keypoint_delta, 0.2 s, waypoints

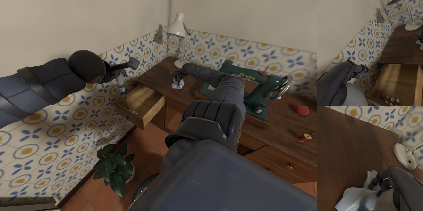R 159 572 739, 0 100 0, -15 0 99, 28, tips 16 17 124, 16 77 125, 6 43 72, -10 40 64, -21 40 58. L -149 300 374, 8 97 21, 15 20 -97, 96, tips 15 12 123, 21 -106 124, 4 -106 125, -13 -107 122, -28 -104 102. Camera 1348, 0 76 65, 100 0 0

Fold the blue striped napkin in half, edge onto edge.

R500500500499501508501501493t500506500i500495499m500500497r500500497l500500498 L500500500
